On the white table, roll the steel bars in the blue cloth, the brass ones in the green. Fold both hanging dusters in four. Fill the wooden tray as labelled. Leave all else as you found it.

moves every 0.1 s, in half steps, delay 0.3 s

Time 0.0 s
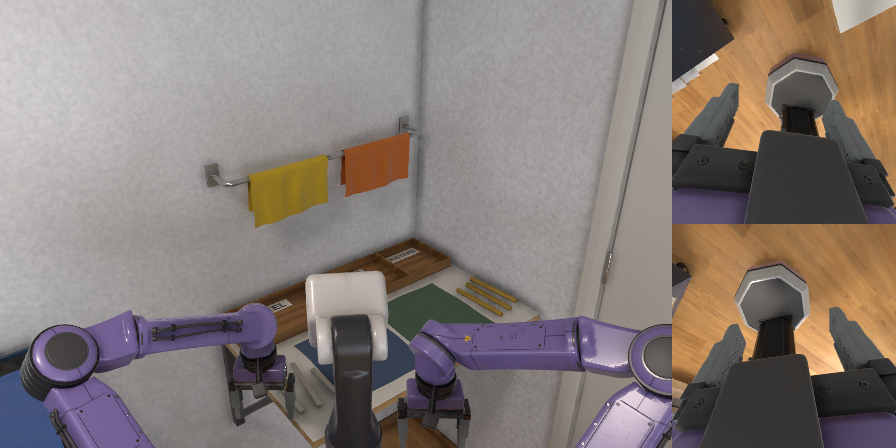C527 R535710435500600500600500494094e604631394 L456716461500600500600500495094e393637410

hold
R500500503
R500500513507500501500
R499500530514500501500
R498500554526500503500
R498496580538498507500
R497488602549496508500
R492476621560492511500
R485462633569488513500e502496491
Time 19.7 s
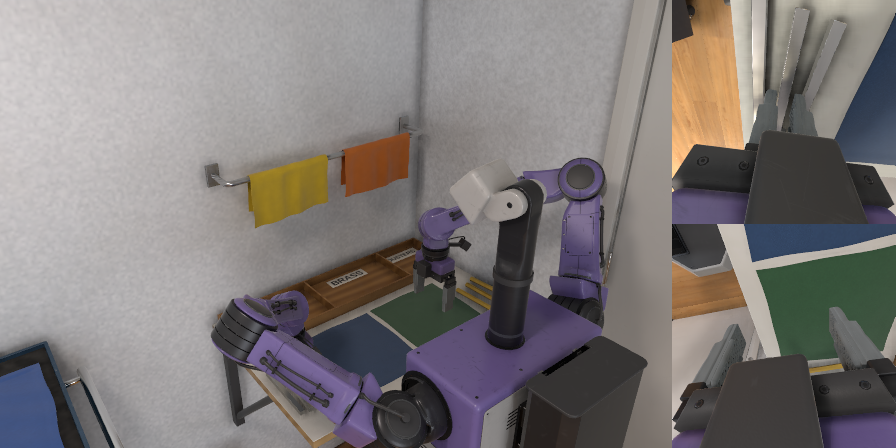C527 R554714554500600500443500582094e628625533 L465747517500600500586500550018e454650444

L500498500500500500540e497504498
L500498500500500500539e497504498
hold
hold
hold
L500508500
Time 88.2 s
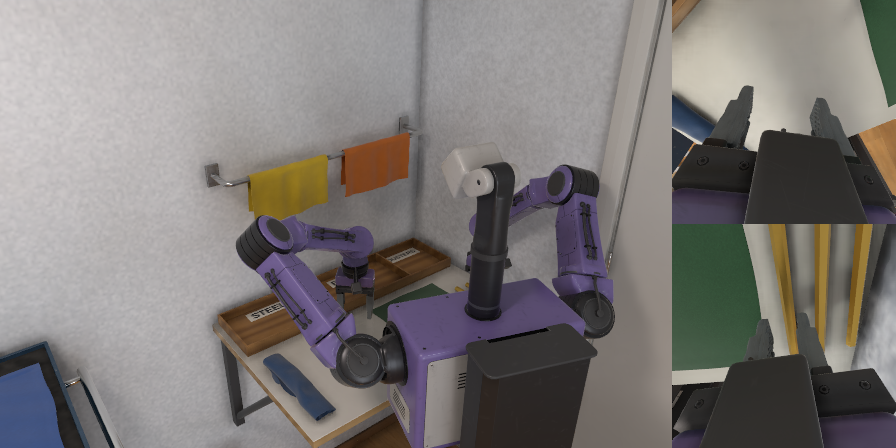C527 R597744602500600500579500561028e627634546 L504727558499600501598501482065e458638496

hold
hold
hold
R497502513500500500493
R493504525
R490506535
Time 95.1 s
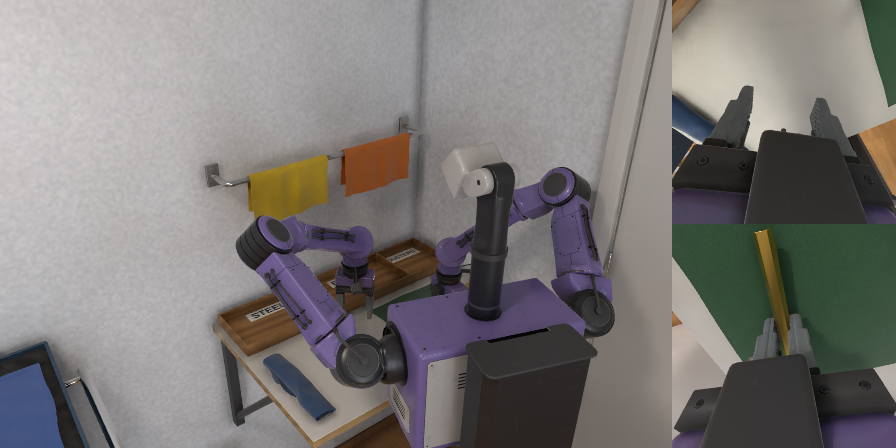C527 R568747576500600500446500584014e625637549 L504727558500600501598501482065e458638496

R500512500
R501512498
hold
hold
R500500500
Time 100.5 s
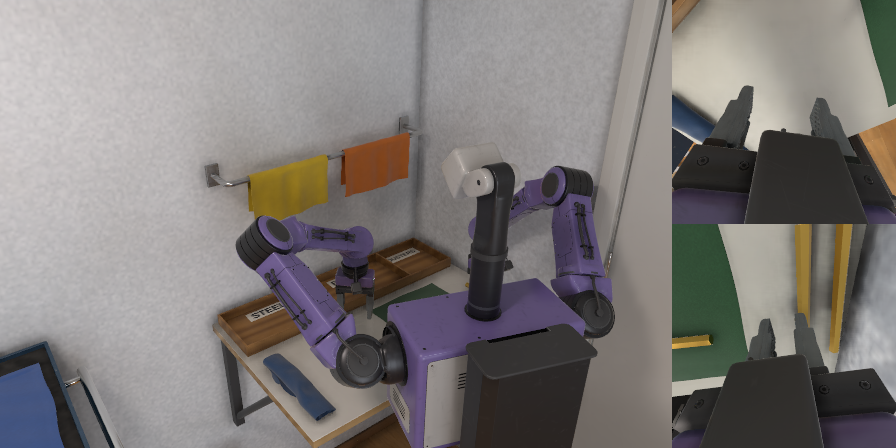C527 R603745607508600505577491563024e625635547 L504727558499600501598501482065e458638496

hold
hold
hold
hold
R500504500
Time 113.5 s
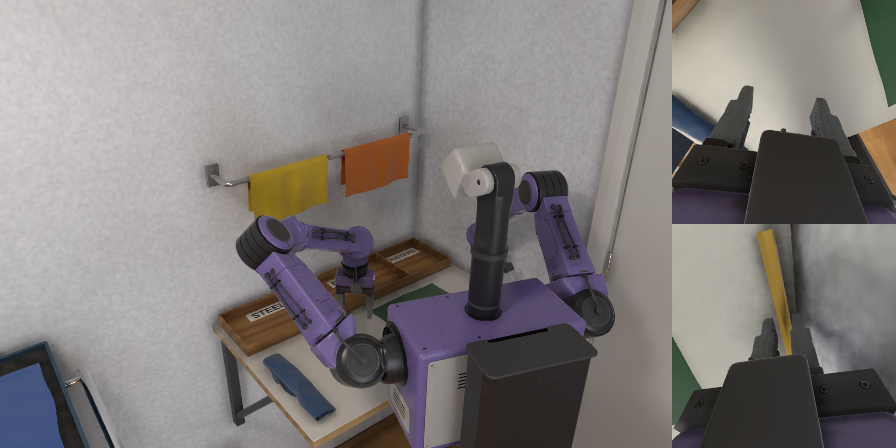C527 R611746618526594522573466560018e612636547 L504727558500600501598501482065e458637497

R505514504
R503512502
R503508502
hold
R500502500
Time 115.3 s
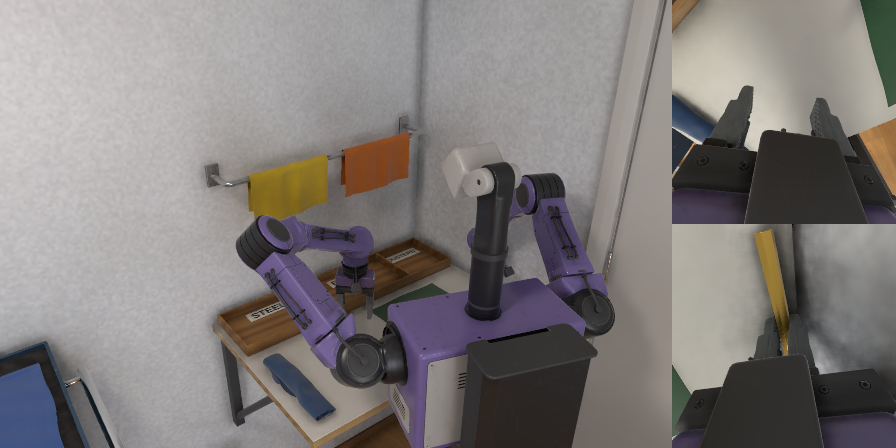C527 R612750618526594522572466560013e612639549 L504727558500600501598501482065e458637497

R500498497500500500490
R497492495
R490488490499500502500e509490492
R483482486498498503500
R472480478495494506500
R464478472491492511500
R458480467490492513500
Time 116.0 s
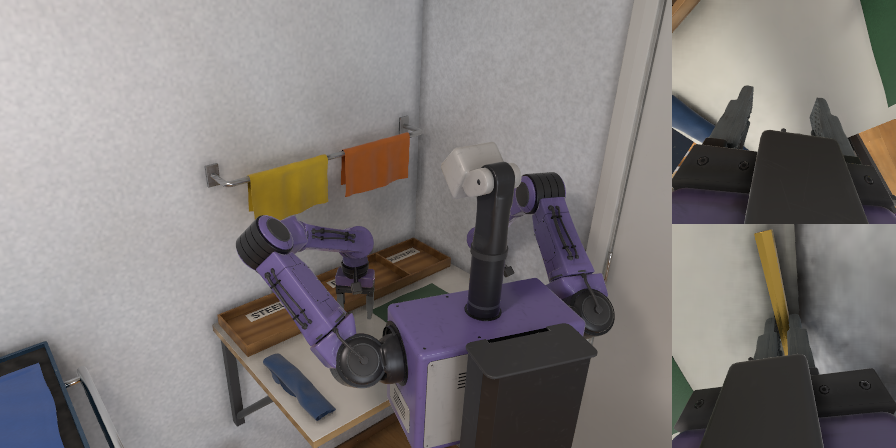C527 R611748617525594521572467561012e612637548 L504727558499600500598501482065e458638496

R459482468490492510500
R470488477
hold
R495498496499500502500
hold
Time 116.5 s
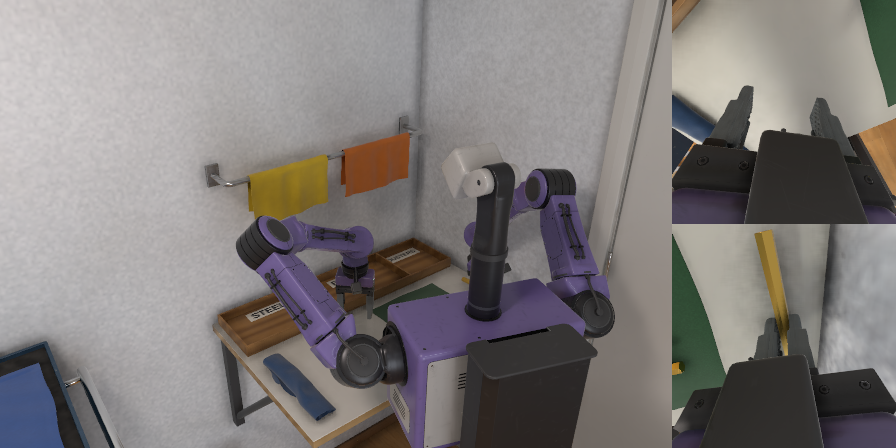C527 R603745611518597517571475566012e616634545 L504727558499600501598501482065e458638496

hold
R500498500
R494496495500494500500
R484494488497484500500
R476492479493476502500
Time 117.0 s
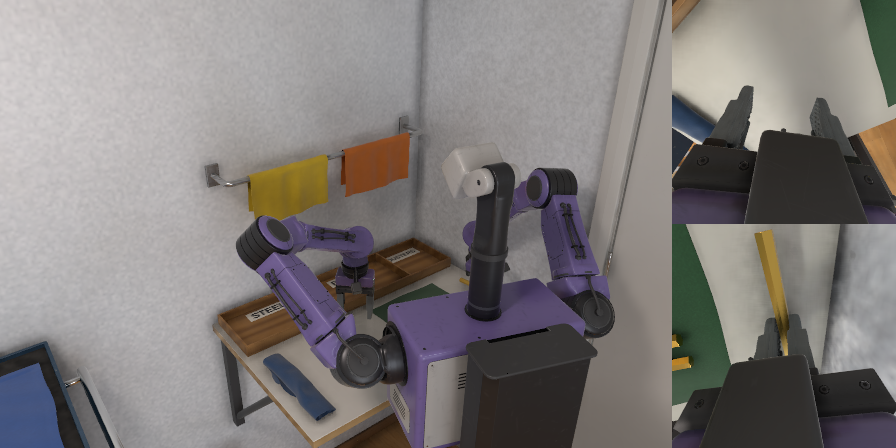C527 R603745611518597516571476566012e616634545 L504727558499600500598501482065e458638496

R470490474492470501500
R468490472489468501500
R467490471490466500500
R465492470489466501500
R465492470490464503500
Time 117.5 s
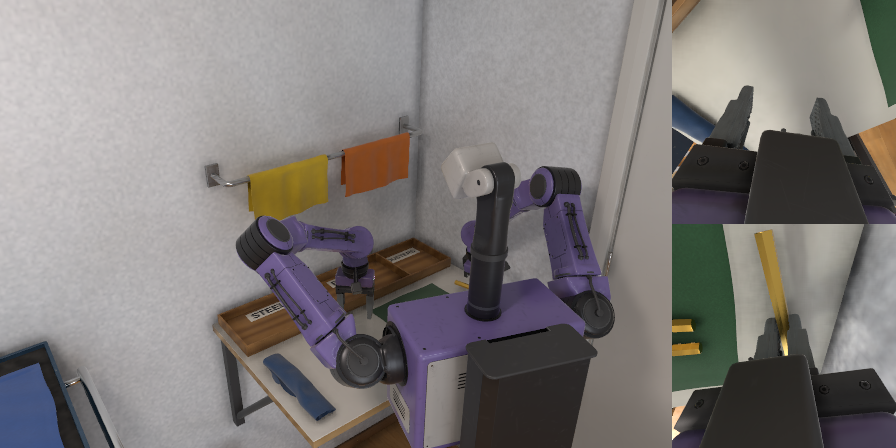C527 R598744607514598515558480579012e618633544 L504727558499600501598501482065e458638496

R463492469489464501500
R462492468489462501500
R463494466489460501500
R462496465488458503500
R460496464488456503500
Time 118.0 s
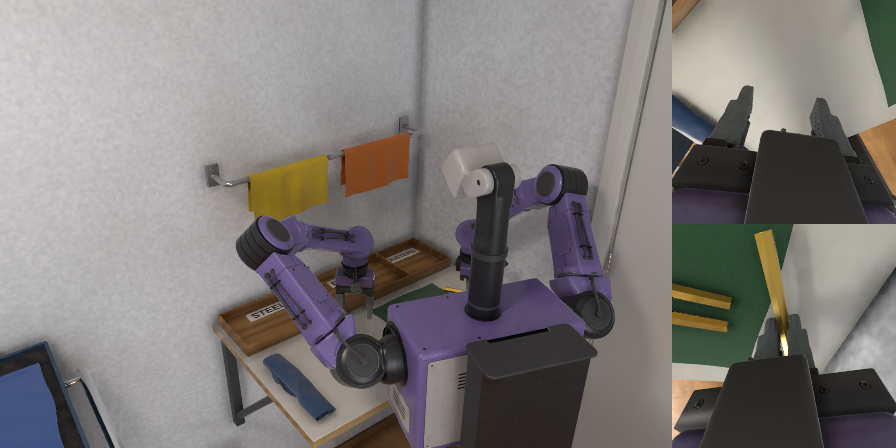C527 R591742601511599511538486591012e621632544 L504727558499600501598501482065e458638496

R458498462489456501500
R457498464490454503500e514508508
R456500463493452502500e514510508
R456500463495452503500e514510508
R458502462495452503500e507508508
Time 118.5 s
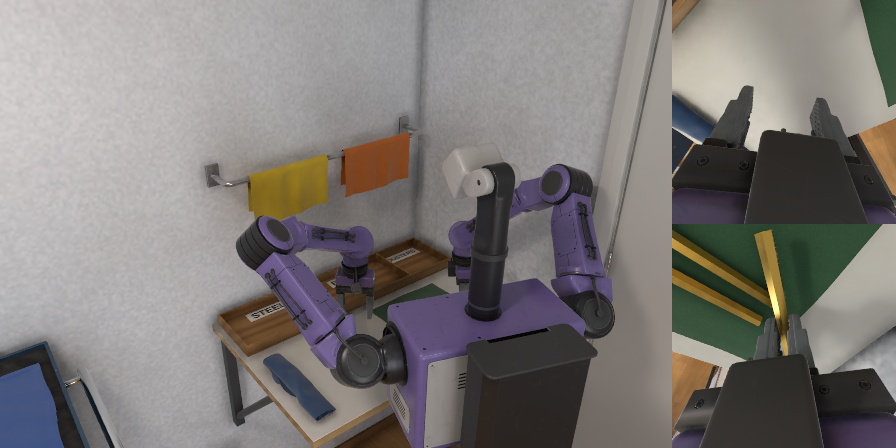C527 R583742594507600505508494600012e624633545 L504727558499600501598501482065e458638496

R460502464495454503500e504508508
R462504468495456503500
R463504469496460505500
R468504472496464505500
R471504472498466503500
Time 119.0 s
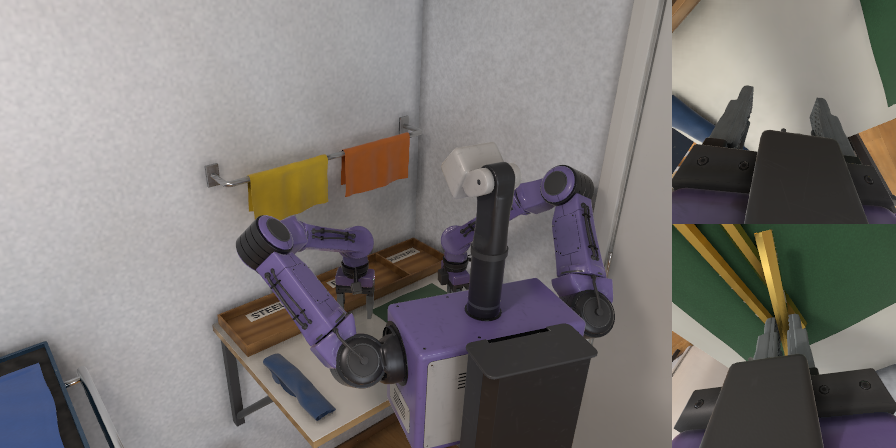C527 R573743586503600503471498596012e626635547 L504727558500600501598501482065e458637496

R473504476496470502500
R474504477496472502500
R476504479498474503500
R482504484499478502500
hold
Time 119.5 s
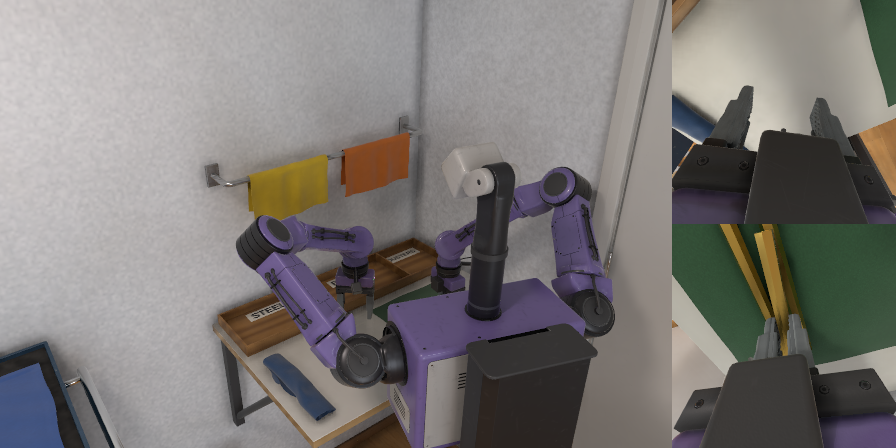C527 R568744581501600501452500588012e625637548 L504727558499600501598501482065e458637496

hold
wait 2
R500502500
R500506500
R500510500
R500512500
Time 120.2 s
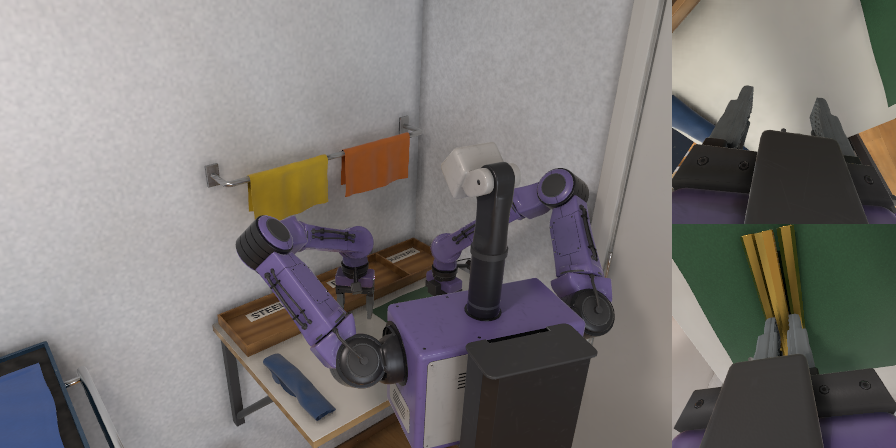C527 R566745579500600500444500583012e625638549 L504727558499600501598501482065e458637496

R500512500
R500510500
R501506498
hold
hold
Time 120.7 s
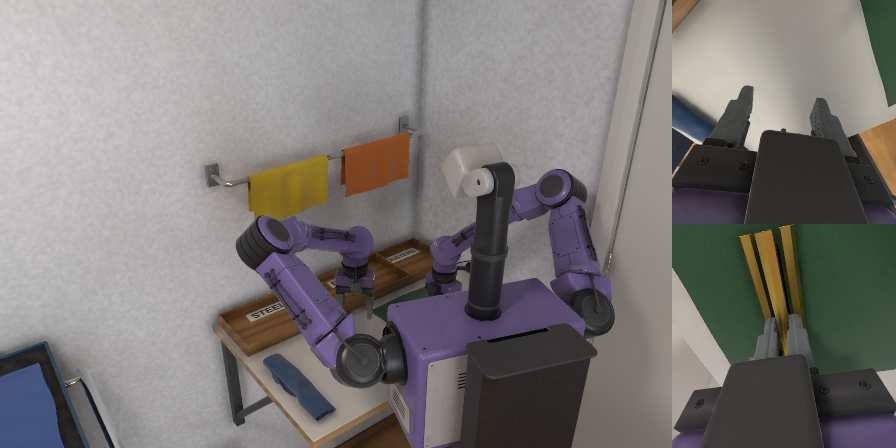C527 R566747579500600500444500583012e624639550 L504727558500600501598501482065e458637496

hold
hold
R498500499500500500510
R498500499500500500507
hold
R500500500
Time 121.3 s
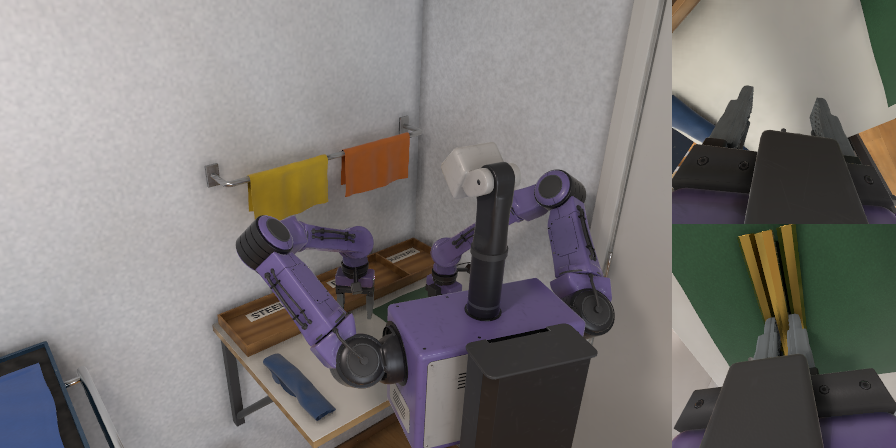C527 R566748579500600500444500583012e624639550 L504727558500600501598501482065e458637496

hold
hold
R503488500 L521502493500512500470
R503476500 L541506486500524500500
R506468499 L560510481500534500500
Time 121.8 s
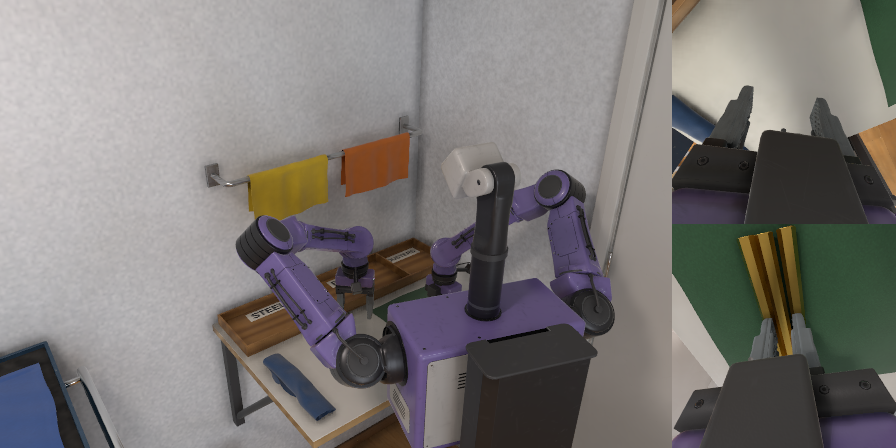C527 R566748579500600500444500583019e623639550 L504727558500600501598501482065e458637496

R510470497 L569512480500536500500
R515478497 L573514481498538499500
R522488497 L578516482498538499500e529508538
R535496497 L582522483498538499500e535512543
R548500500 L589526484500538500500e541514548
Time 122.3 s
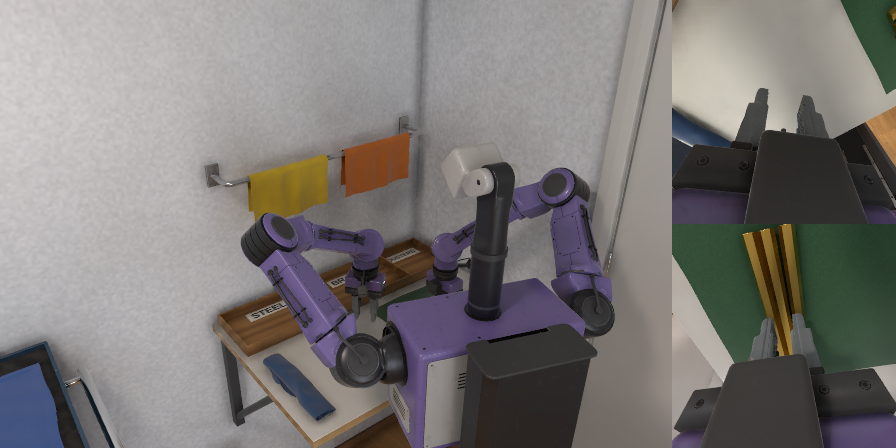C527 R567743578500600500444500583019e626637548 L513728555499600501594501465035e462637501

R564500499 L595530486500538500500
R574500500 L598534485500538500500
R578502498e569502483 L597538490501540498500
R575504495 L596542491501542498500
R562506493 L586542497500538497500
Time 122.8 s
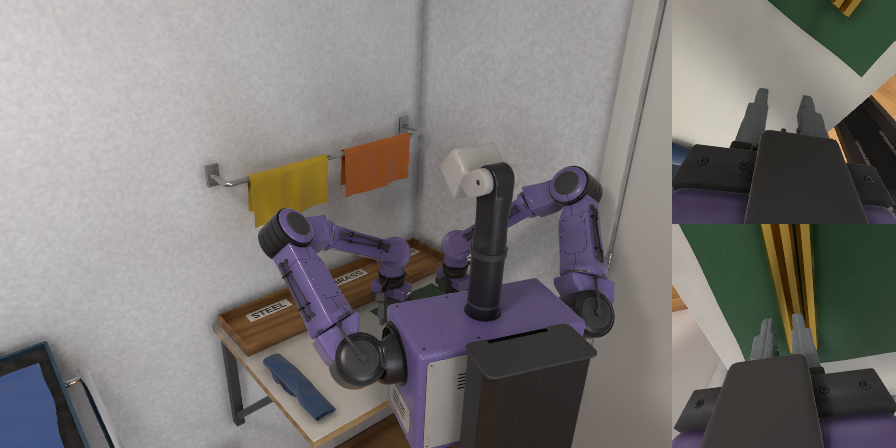C527 R577742578500600500444500583019e635635546 L533734552499600500579501439035e472640511

R546510490 L576540501500528497500e554536545
R531514489 L563538504500518497500e547534537
R523520490 L553534504501512498500e542532531
R517522491 L545532505500510500500
R515524491 L538528507500508500500
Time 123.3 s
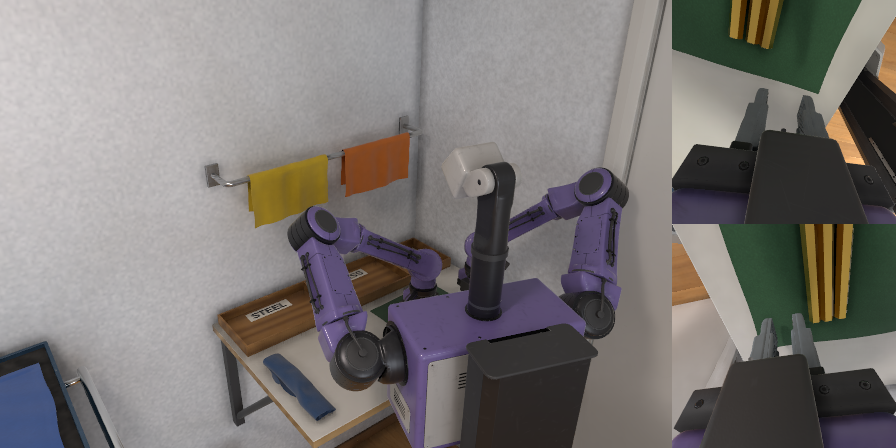C527 R589743577500600500444500583019e645636542 L549742551500600500563500422035e484646521

R511524493 L532526508498506499500
R508522493 L525524507500506497500
R504516495 L515516504
hold
hold
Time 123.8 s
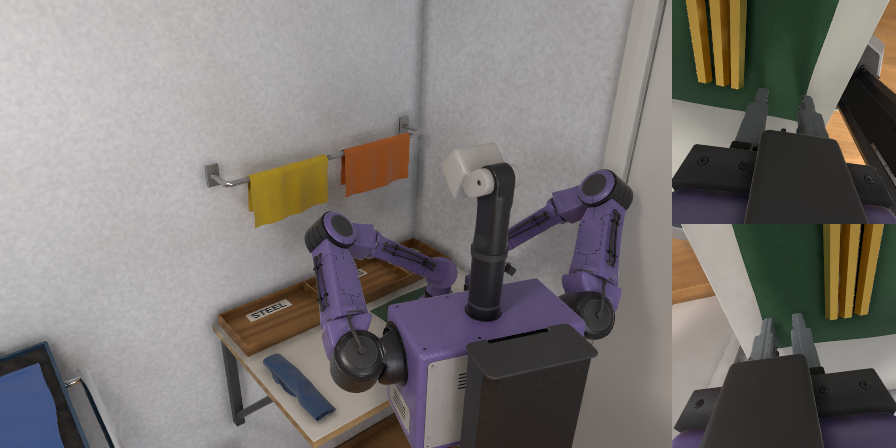C527 R592748575500600500444500583019e646638543 L558748552500600499558499418035e492651525

hold
R500500500500500500514 L500502500
R500504500 L500504500
R500506500 L500506500
R500508500 L500508500
